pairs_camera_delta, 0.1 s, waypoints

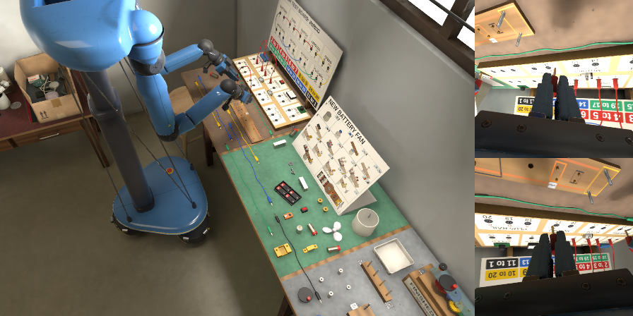R 53 -288 1749, 41 7 91, -76 -52 39, 10. L -12 -415 1846, 64 52 57, 11 -79 60, 10. Base. Camera 1339, 0 -61 -80

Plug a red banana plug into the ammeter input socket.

R: position x=+21 y=-8 z=+11 rotation rx=-0.3 ry=-0.1 rz=-0.2 grip=-10 | L: position x=+25 y=-1 z=+5 rotation rx=+0.0 ry=+0.0 rz=+0.2 grip=-10 | base forward=+0 left=-1 turn_left=+0.0
